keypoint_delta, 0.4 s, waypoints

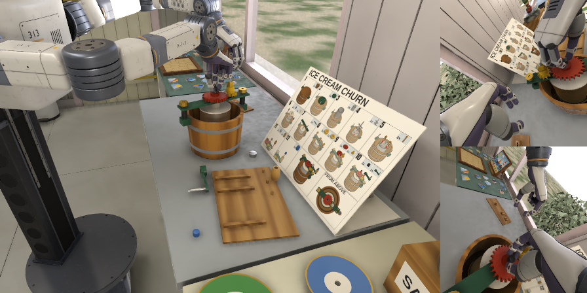R -18 347 911, 0 100 0, 46 0 89, 11, tips 15 33 124, 24 59 126, 6 60 125, -10 40 64, -22 39 58. L 31 329 1085, 0 100 0, -84 0 54, 34, tips 15 -22 124, 24 -71 125, 6 -71 126, -10 -40 66, -22 -39 59. Base. Camera 1341, 0 53 85, 100 0 0

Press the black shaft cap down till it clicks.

R500490500502499504498499496t500502500i499500500m500499500r500500500l500500500 L500500500496500502504500498t500500500i500500500m500500500r500500500l500500499 B500500500
